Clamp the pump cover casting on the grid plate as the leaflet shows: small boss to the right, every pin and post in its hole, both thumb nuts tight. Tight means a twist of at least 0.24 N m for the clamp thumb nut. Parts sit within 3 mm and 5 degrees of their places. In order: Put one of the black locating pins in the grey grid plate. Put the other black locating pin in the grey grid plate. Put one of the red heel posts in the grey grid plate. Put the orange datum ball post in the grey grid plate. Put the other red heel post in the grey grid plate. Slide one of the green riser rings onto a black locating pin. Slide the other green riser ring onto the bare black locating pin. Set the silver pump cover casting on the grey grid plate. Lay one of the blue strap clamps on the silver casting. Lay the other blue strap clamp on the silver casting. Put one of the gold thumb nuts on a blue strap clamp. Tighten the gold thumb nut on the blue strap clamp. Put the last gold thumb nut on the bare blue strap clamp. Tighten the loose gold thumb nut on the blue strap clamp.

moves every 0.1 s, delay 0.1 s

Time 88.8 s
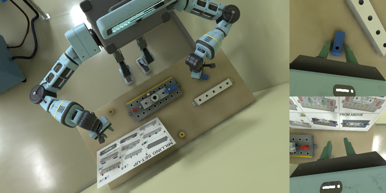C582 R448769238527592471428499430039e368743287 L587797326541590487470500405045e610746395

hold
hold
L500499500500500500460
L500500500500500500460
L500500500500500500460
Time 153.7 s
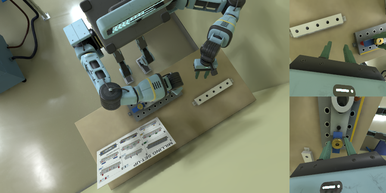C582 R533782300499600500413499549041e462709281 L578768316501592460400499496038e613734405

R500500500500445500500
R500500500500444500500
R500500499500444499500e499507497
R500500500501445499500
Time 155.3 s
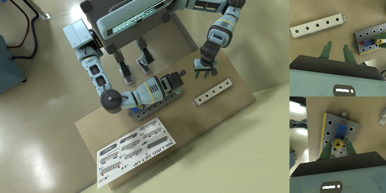C582 R533782300500600499595500467041e461721277 L578768316501592460400499496038e613735405

R500500500500444500500
R500501500500444500500
R500500500500444500500
R500500500500445500500e500501500
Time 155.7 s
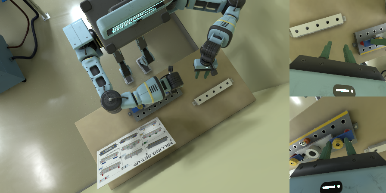C582 R533782300500600499582501557041e461724277 L578768316501592460400499496038e613735405

R500500500500445500500
R500500500500445500500
R500500500500445500500
R500499499500444500500
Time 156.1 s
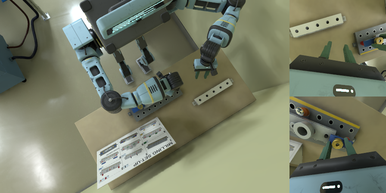C582 R533782300500600499524501597041e461725276 L578768316501592460400499496038e613734405

R500500500500457500500
R500500500500479500500
R500500500
hold
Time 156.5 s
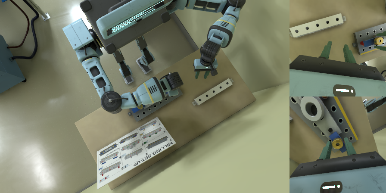C582 R533781300500600499484501599041e461726276 L578768316501592460400499496038e613734405

hold
R500500500500501500460
hold
R500500500500500500500
hold
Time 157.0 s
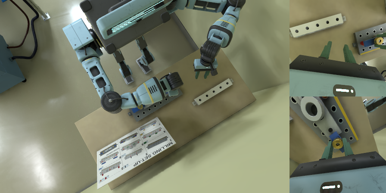C582 R533781300500600499484501599031e461726276 L578768316501592460400499496038e613734405

R500500500500512500500
R500500500500534500500e502496501
R500500500500550501500
R500500500500555501500
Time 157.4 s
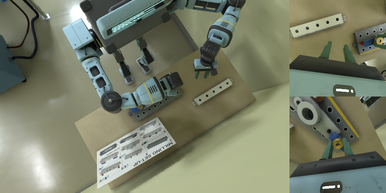C582 R533781300500600499518501598031e461725276 L578768316501592460400499496038e613735405

R500500500500555500500
R500500500500556500500e501494501
R500501500500556500500
R500501500499555500500
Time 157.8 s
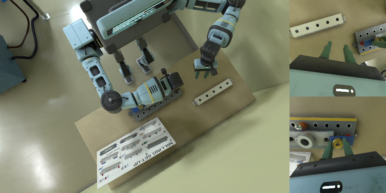C582 R533781300500600500585501553031e461723277 L578768316501592460400499496038e613735405

R500501500499556500500
R500501500500556500500
R500501500500556500500
R500501500500556500500e500494501
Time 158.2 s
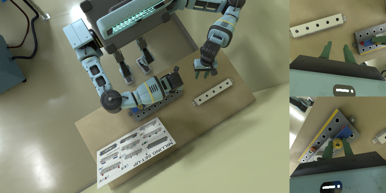C582 R533782300500600499593500463031e461722277 L578768316501592460400499496038e613735405

R500501500500555500500
R499501500500555501500
R499501500500556501500
R499501501500556500500e499492501
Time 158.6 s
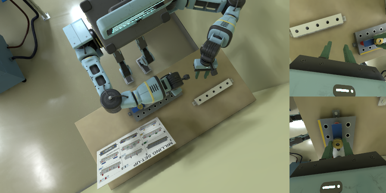C582 R533782300500600499545499411031e461719277 L578768316501592460400499496038e613735405

R499501501500555500500
R499501501500555501500
R499501501500556501500
R499501501500556501500
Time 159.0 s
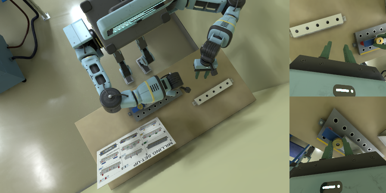C582 R534782300500600499465499406031e461716278 L578768316501592460400499496038e613735405

R499501501500555501500e501490503
R499501501500555501500
R499501501500556501500
R499501501500556501500
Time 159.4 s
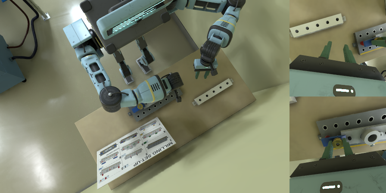C582 R533781300500600500404500473031e461713279 L578768316501592460400499496038e613735405

R499502502500556501500
R499502502500555501500
R499502502500555501500
R499502502500555501500
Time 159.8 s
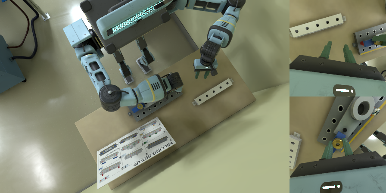C582 R533781300500600499410500544031e462709280 L578768316501592460400499496038e613735405

R499502502500543501500
R499502502500521501500
hold
hold
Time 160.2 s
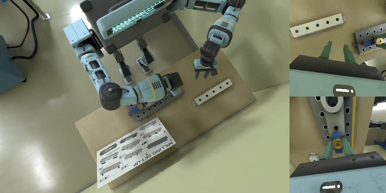C582 R533781300500600499442501582031e462707281 L578768316501592460400499496038e613735405

R500502502500500501510
hold
R500501501
hold
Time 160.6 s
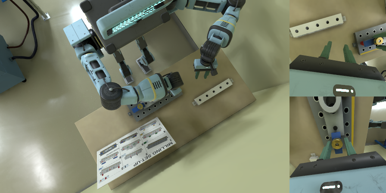C582 R533782300499600499442500582041e463707281 L578768316501592460400499496038e613735405

R500500500501496499500
R500500500501477499500e499501499
R500500499500456500500
R500499499500446500500
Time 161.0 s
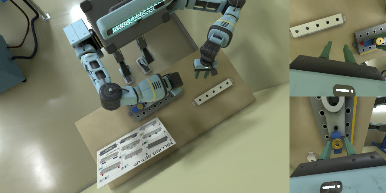C582 R533782300499600499419500558041e462708281 L578768316501592460400499496038e613735405

R500499500500444500500
R500500500500444500500
R500500500500445500500
R500500499501445500500
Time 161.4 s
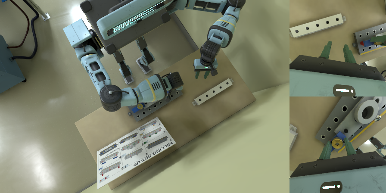C582 R533782300499600499401499489041e462713279 L578768316501592460400499496038e613735405

R500500500501444500500e499506498
R501500500500444499500
R501500500500445499500
R500501500500445500500
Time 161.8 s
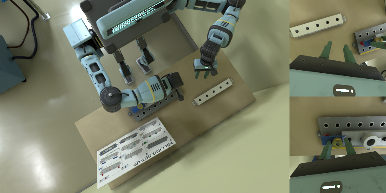C582 R533782300499600499450499414041e461716278 L578768316501592460400499496038e612734405

R500500500500444500500
R500500500500444500500
R500500500501445500500
R500500500501445500500e499503499
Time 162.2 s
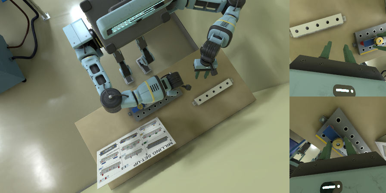C582 R533782300499600499530500405041e461720277 L578768316501592460400499496038e613734405

R500500499500444500500
R500499500500444500500
R500500500500445500500
R500500500501445500500
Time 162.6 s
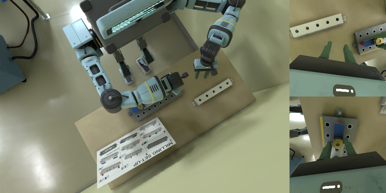C582 R533782300499600499591500459041e461721277 L578768316501592460400499496038e613734405

R500500500501445500500
R500500500500444499500
R500500500500444499500e499501499
R500500500500444500500
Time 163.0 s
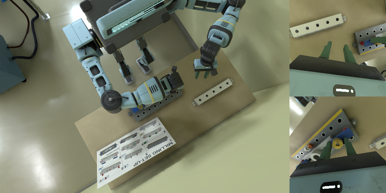C582 R533782300500600499592500540041e461723276 L578768316501592460400499496038e613735405

R500500500500445500500
R500500500500445500500
R500500499500444500500
R500500500500444500500
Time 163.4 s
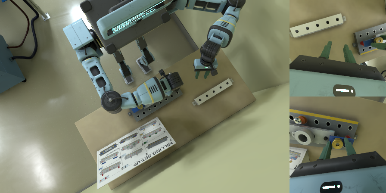C582 R533782300500600499543501590041e461725276 L578768316501592460400499496038e613735405

R500500500500448500500e500500500
R500500500500468500500
R500500500500489500500
R500500500500498500500
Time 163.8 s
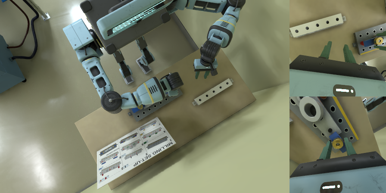C582 R533782300499600500484500599041e461726276 L578768316501592460400499496038e613735405

hold
hold
R500500500500500500460
hold
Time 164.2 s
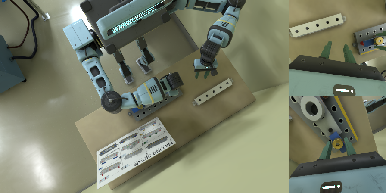C582 R533782300499600499483500599035e461726276 L578768316501592460400499496038e613735405

hold
hold
R500500500500504500500
R500500500500524500500
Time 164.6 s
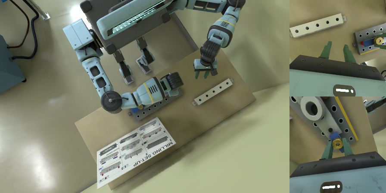C582 R533782300499600499490500599030e461726276 L578768316501592460400499496038e613735405

R500500500500544500500
R500500500500554500500
R500500500500555500500
R500500500500555500500
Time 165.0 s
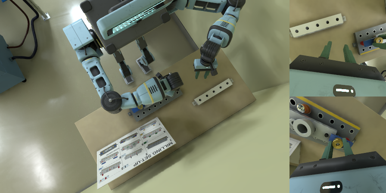C582 R533782300500600499555501583030e461725276 L578768316501592460400499496038e613735405

R500500500500556501500e500494501
R500500500500556501500
R500501500500556501500
R500501500500555501500
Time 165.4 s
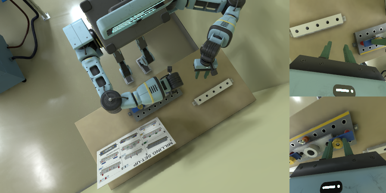C582 R533782300500600500600500505030e461723277 L578768316501592460400499496038e613735405

R500501500500555501500
R500501500500556501500e502493502
R500501500500556501500
R499501500500556501500
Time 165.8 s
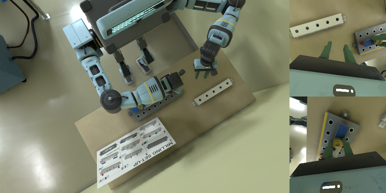C582 R533782300500600499578500437030e461721277 L578768316501592460400499496038e613735405

R499501500500555501500
R499501501500556501500
R499501501500556501500
R499501501500555501500e503492503
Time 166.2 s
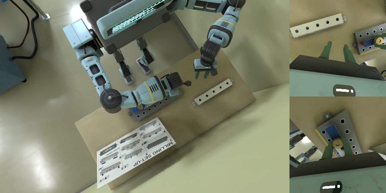C582 R533782300500600499506499400030e461719277 L578768316501592460400499496038e613735405

R499501501500555501500
R499501501500556501500
R499501501501556501500
R499501501501556501500
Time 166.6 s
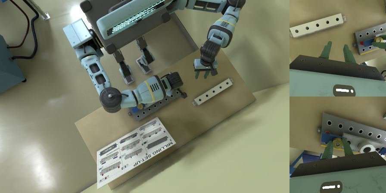C582 R533782300500600499424499435030e461716278 L578768316501592460400499496038e613735405

R499501501500556501500e502491503
R499501501500556501500
R499501501500553501500
R499501501500534501500
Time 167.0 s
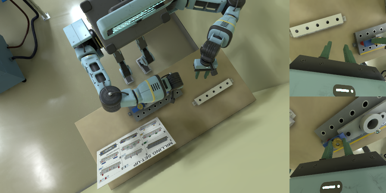C582 R533782301500600500400500506032e462712279 L578768317501592460400499496038e613735405

R499501500500513500500
R499501499
hold
R499501499499504501500
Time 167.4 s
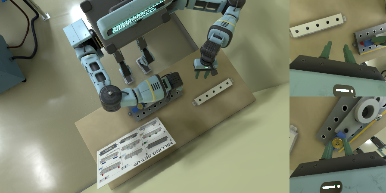C582 R534782301500600500401500511031e461712279 L578768317501592460400499496038e613735405

R499501499499517501500
R499501499500531501500
R499501499500539501500
R499501500500538500500e500491503
